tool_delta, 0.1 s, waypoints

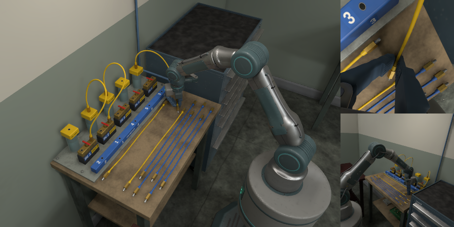R 70 1037 1130, 8 98 18, 99 -10 12, 7. Base. Camera 1051, 2 70 71, 100 -3 0

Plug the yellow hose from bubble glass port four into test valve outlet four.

R506502477500500500493 B500500500
